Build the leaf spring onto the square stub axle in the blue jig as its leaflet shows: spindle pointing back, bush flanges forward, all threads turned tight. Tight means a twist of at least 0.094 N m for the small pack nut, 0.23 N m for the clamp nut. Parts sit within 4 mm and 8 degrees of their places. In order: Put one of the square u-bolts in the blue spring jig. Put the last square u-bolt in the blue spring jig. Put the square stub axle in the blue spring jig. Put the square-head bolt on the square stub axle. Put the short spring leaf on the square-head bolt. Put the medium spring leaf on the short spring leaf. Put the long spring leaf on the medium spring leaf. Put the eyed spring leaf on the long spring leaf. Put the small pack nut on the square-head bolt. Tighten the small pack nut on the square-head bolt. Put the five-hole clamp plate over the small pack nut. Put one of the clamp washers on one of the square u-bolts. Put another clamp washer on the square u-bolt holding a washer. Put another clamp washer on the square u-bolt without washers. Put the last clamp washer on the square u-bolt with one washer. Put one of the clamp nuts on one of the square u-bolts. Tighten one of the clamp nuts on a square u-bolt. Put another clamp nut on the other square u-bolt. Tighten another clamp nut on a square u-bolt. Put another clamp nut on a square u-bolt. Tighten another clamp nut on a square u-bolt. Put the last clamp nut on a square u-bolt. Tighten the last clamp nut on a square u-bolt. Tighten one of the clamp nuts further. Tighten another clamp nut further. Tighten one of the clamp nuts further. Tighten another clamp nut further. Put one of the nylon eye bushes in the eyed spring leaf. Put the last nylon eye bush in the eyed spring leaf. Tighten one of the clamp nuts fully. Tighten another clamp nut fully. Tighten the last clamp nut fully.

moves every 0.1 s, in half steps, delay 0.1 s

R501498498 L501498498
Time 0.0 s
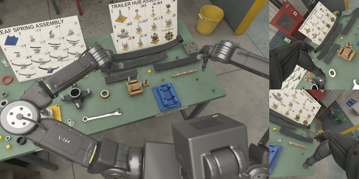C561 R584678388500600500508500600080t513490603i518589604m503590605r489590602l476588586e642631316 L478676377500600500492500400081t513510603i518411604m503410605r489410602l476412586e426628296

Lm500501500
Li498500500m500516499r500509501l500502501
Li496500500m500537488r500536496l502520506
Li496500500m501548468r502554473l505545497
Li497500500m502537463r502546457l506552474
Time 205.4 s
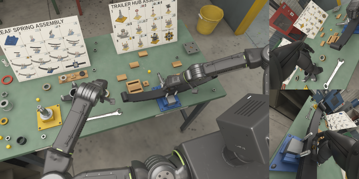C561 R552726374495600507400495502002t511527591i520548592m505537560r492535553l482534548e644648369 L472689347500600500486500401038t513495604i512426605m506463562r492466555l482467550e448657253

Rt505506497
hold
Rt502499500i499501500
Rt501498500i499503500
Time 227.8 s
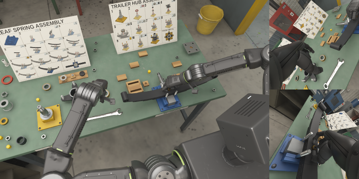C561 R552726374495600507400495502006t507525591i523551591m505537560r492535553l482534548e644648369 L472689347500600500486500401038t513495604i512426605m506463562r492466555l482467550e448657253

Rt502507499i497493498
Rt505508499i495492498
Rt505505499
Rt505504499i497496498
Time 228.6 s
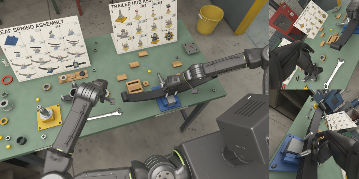C561 R552726374495600507400495502001t509529591i520548592m505537560r492535553l482534548e644648369 L472689347500600500486500401038t513495604i512426605m506463562r492466555l482467550e448657253

Rt506505497i497496497
Rt505505497
R503500499
Rt502499500i499501500
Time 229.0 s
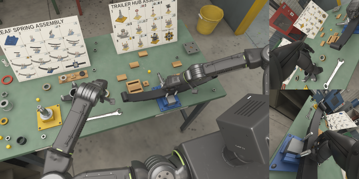C561 R552726374495600507400495501003t514527591i516549592m505537560r492535553l482534548e644648369 L472689347500600500486500401038t513495604i512426605m506463562r492466555l482467550e448657253

Rt502497500i499504500
Rt501496500
Rt498498500i502503500
Rt494499500i506500500
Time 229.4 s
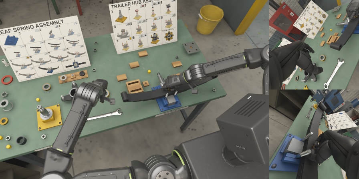C561 R552726374495600507400495502007t515525590i515552591m505537560r492535553l482534548e644648369 L472689347500600500486500401038t513495604i512426605m506463562r492466555l482467550e448657253

Rt490501500i509498500
Rt491502500i508497500
Rt495504500i503496499
Rt501506499i499494498
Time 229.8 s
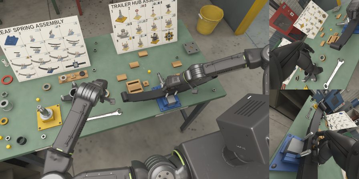C561 R552726374495600507400495502006t507525590i523551592m505537560r492535553l482534548e644648369 L472689347500600500486500401038t513495604i512426605m506463562r492466555l482467550e448657253

Rt505508499i496492498
Rt506506499i496493498
Ri497496499
Rt505504498
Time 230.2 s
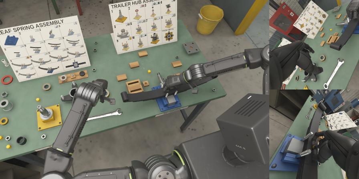C561 R552726374495600507400495502000t507529591i522546591m505537560r492535553l482534548e644648369 L472689347500600500486500401038t513495604i512426605m506463562r492466555l482467550e448657253

Rt505504498i496497498
Rt505504498
Rt505504498i496497498
Rt505504497
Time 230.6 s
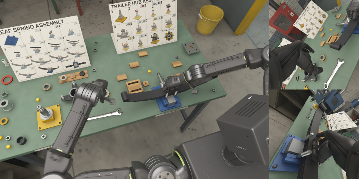C561 R553726373495600507400495501001t511528591i519547592m505537560r492535553l482534548e644648369 L472689347500600500486500401038t513495604i512426605m506463562r492466555l482467550e448657254

Rt505505497i497496497
Rt504505498
Rt502499500i499501500
Rt501497500i500503500
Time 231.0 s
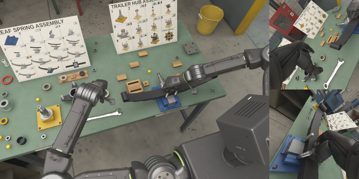C561 R552726373495600507400495501002t515528591i515548592m505537560r492535553l482534548e643649369 L472689347500600500486500401038t513495604i512426605m506463562r492466555l482467550e448657254

Rt500496500i499505500
Rt498497500i500504499
Rt494498500i504502499
Rt491500500i508499499
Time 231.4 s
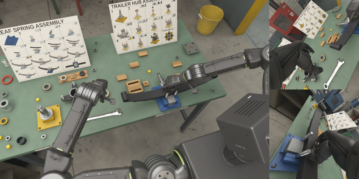C561 R552726374495600507400495502008t515525590i515553591m505537560r492535553l482534548e644648369 L472689348500600500486500401038t513495604i512426605m506463562r492466555l482467550e448657254

Rt490502500i509497500
Rt493503500i505496500
Rt499505500i501494500
Rt504507499i497493498
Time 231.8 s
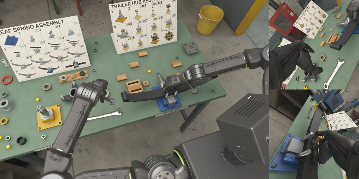C561 R552726374495600507400495502004t505526590i524550591m505537560r492535553l482534548e644648369 L472689347500600500486500401038t513495604i512426605m506463562r492466555l482467550e448657253

Rt506508499i496492498
Rt505505499i496495498
hold
Rt505504498i496497498
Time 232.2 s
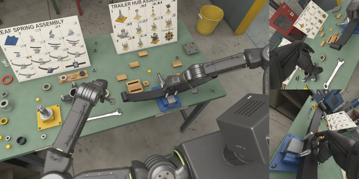C561 R552726374495600507400495502000t507529591i522546591m505537560r492535553l482534548e644648369 L472689347500600500486500401038t513495604i512426605m506463562r492466555l482467550e448657253

Rt506504498
Rt507504497i497497497
Rt508504497i497496497
Ri497496497
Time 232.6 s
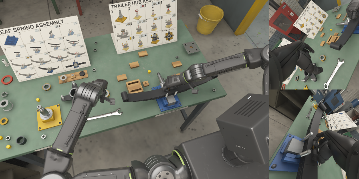C561 R552726374495600507400495501002t508528591i519548592m505537560r492535553l482534548e644648369 L472689347500600500486500401038t513495604i512426605m506463562r492466555l482467550e448657253

R503500499t508505497
Rt506506498
Rt502504499i500496498
Rt501500500i500501499
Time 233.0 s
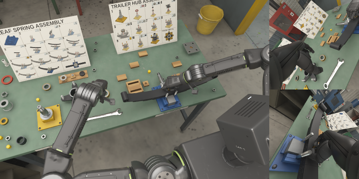C561 R552726374495600507400495501003t516528591i516549592m505537560r492535553l482534548e643649369 L472689347500600500486500401038t513495604i512426605m506463562r492466555l482467550e448657253

Rt500497500i499504499
Rt500496500
Ri499503500
Rt499498500
Ri501501500
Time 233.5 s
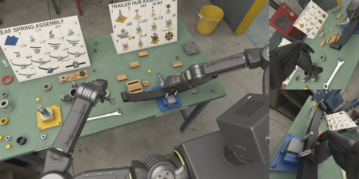C561 R552726374495600507400495502007t516525590i515553591m505537560r492535553l482534548e643648369 L472689347500600500486500401038t513495604i512426605m506463562r492466555l482467550e448657254

Rt500501500i500500499
Rt499500500i500501500m500500501
Rt499499500i499502501m500499503r500499502l500499502
Rm500500502
Rt499504501i500496501m500499502
Rt500504500
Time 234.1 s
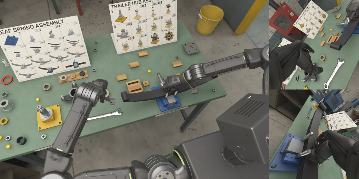C561 R552726374495600507400495502009t515524590i515555592m505537562r492534555l482533549e644648369 L472689347500600500486500401038t513495604i512426605m506463562r492466555l482467550e448657253

Rt500504500i501495500
Rt500498500i501494500
Rt500499499i500498499
Rt500502498i500496498m500500498r500500499l501501499
Rm500500497r500500497l501500498
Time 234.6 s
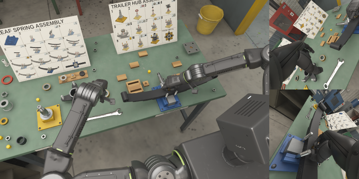C561 R552726374495600507400495502005t514525591i515550592m505536563r492534555l482533549e643648369 L472689347500600500486500401038t513495604i512426605m506463562r492466555l482467550e448657253

Rt501504499i501496498
Rt500502500i500497499m500500497l500500498
Rm500500497r500500498
Rl500501499
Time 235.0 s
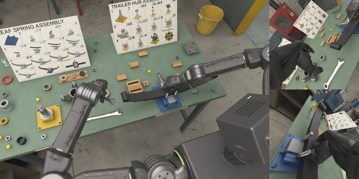C561 R552726374495600507400495502004t515526590i515550592m505536559r492534552l482533547e643648369 L472689347500600500486500401038t513495604i512426605m506463562r492466555l482467550e448657253

Rl500501499
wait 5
Rt500503499m500500501r500500501l500500501
Rt500498500i500504500m500500502r500500502
Rt500497500i501505500m500500503l500500502
Rt497498500i504504500r500500502
Rt493499500i507500500m500500502r500500502l500500502
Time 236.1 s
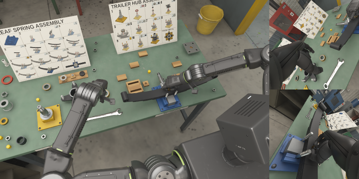C561 R552726374495600507400495502006t514525590i515552592m505536559r492534553l482534547e644648369 L472689347500600500486500401038t513495604i512426605m506463562r492466555l482467550e448657253

Rt490501500i508497500m500500502r500500502
Rt492502500i506496500r500500502
Rt497504500i502495500l501500501
Rt502506499i498494499m500501501
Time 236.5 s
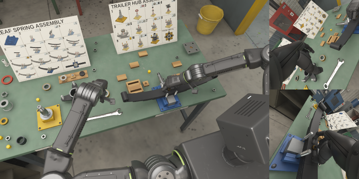C561 R552726374495600507400495502006t505525590i524551592m505536561r492534555l482534549e644648369 L472689347500600500486500401038t513495604i512426605m506463562r492466555l482467550e448657253

Rt505508499i496493498r500500501
Rt505505499l500500501
Rt504504499m500500501
Rt505503498i497497498
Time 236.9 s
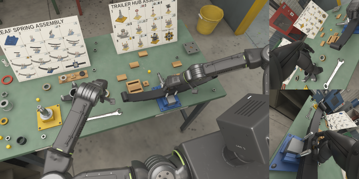C561 R552726374495600507400495502000t507530590i522546591m505537562r492534556l482534550e644648369 L472689347500600500486500401038t513495604i512426605m506463562r492466555l482467550e448657253

Rt505503498
Rt506503498i496497498
Rt506503498i496497498
Rt506504498r500500501
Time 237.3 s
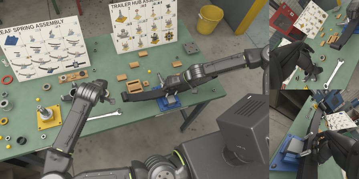C561 R552726374495600507400495501001t510528590i519548592m505537563r492534556l482534550e644648369 L472689347500600500486500401038t513495604i512426605m506463562r492466555l482467550e448657253

Rt506504498i498496498
hold
Rt503499500i498501500
Rt503497500i499504500
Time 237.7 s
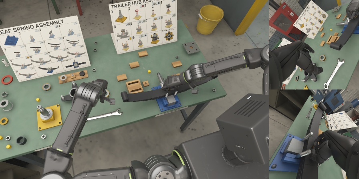C561 R552726374495600507400495501003t513527590i516549592m505537563r492534557l482534550e643648369 L472689347500600500486500401038t513495604i512426605m506463562r492466555l482467550e448657253

Rt503496500i499505500
Rt499498500i501504500
Rt494499500i505502500
Rt490501500i508499500
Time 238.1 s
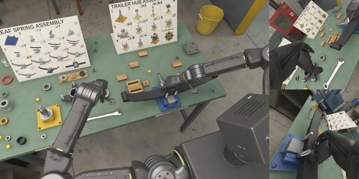C561 R552726374495600507400495502008t515524590i516553592m505537563r492534557l482534550e644648369 L472689347500600500486500401038t513495604i512426605m506463562r492466555l482467550e448657253

Rt490502500i509497500
Rt494503500i505496500
Rt500505499i500494499
Rt504507499i496492498
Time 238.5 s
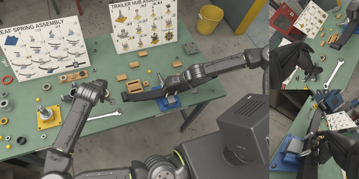C561 R552726374495600507400495502005t505526590i525550592m505537563r492534557l482534550e644648369 L472689347500600500486500401038t513495604i512426605m506463562r492466555l482467550e448657253

Rt505508499i495492498
Rt505505499i497496498
Ri497497498
Rt505503498m500500501
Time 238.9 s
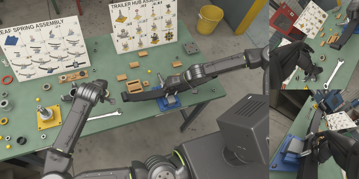C561 R553726374495600507400495502000t507529591i522546592m505537563r492534557l482534550e644648369 L472689347500600500486500401038t513495604i512426605m506463562r492466555l482467550e448657253

Rt505503498i496497498
Rt506503498
Ri496497498
Rt505504498
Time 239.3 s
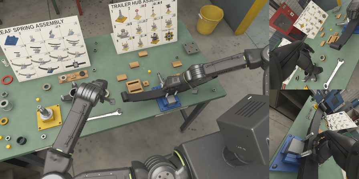C561 R552726374495600507400495501002t511528590i519548592m505537564r492534557l482534550e644649369 L472689347500600500486500401038t513495604i512426605m506463562r492466555l482467550e448657254

R503500505500500500500t504505498
hold
Rt501498500i498503500
Rt501496500i498506500
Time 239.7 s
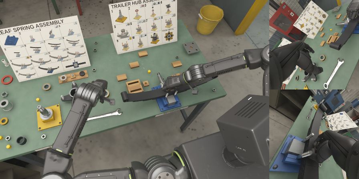C561 R552726373495600507400495501002t515527590i516548592m505537564r492534557l482534550e643649369 L472689347500600500486500401038t513495604i512426605m506463562r492466555l482467550e448657254

Rt500496500i499506500
Rt496497500i503504500
Rt492500500i508500500
Rt489501500i509497500
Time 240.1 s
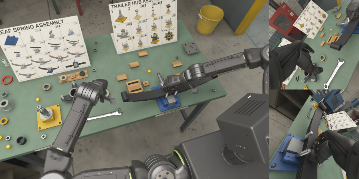C561 R552726375495600507400495501008t514524590i517554592m505537564r492534557l482534550e643648369 L472689348500600500486500401038t513495604i512426605m506463562r492466555l482467550e448657254

Rt492503500i507496500
Rt497504500i502495500
Rt502507499i497493499
Rt505508499i495492498
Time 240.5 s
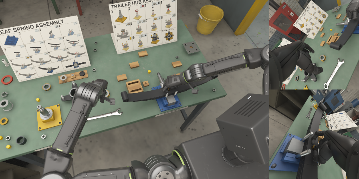C561 R552726374495600507400495501003t505527590i524549592m505537564r492534557l482534550e643648369 L472689347500600500486500401038t513495604i512426605m506463562r492466555l482467550e448657253

Rt505505499
Rt505503499i497496498
hold
Rt506503498i497497497
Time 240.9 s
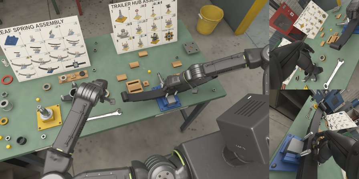C561 R552726374495600507400495501000t507529591i521547592m505537564r492534557l482534550e643648369 L472689347500600500486500401038t513495604i512426605m506463562r492466555l482467550e448657253

Rt507503498i497497497
Ri496497498
Rt507504498i496496498
Rt505504498
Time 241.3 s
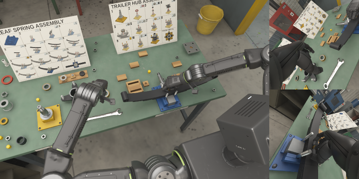C561 R552726374495600507400495501002t512528590i518549592m505537564r492534557l482534550e643648369 L472689347500600500486500401038t513495604i512426605m506463562r492466555l482467550e448657253

hold
R503500505t501503498i500497498
Rt500500499i499501499
Rt501497500i499505500
Rt501496500i499506500
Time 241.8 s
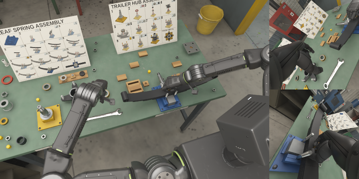C561 R552726373495600507400495501002t516527590i516548592m505537564r492534557l482534550e643649369 L472689347500600500486500401038t513495604i512426605m506463562r492466555l482467550e448657254

Rt500496501
Rt499498500
hold
Rt499500500
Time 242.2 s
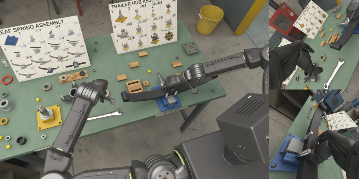C561 R552726374495600507400495501009t516524590i515554591m505537564r492534557l482534550e643648369 L472689348500600500486500401038t513495604i512426605m506463562r492466555l482467550e448657254

hold
Rt499499501i499501500m500500498r500500499l500499500
Rr500500498
R503498499500496500500
R503498499504484499500i500501500e496498501
R503498499506470500500e499512502
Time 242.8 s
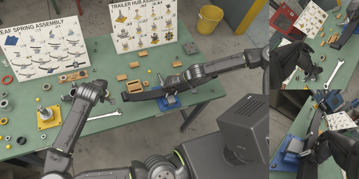C561 R552726374495600507400495501010t515523590i514555592m505537562r492534556l482533550e643648369 L472689347500600500486500401038t513495604i512426605m506463562r492466555l482467550e448657253

R503498497508462500500
R503498497508458500500
R503498497508456500500
R503498497508456500500
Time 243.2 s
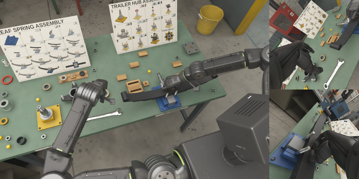C561 R552726374494599510402496480011t514523591i514556592m505537562r492534555l482533550e644651369 L472689347500600500486500401038t513495604i512426605m506463562r492466555l482467550e448657253

R503496497508456500500
R503498499508456500500
R503498499509456499500
R503498499509460499500e486518504
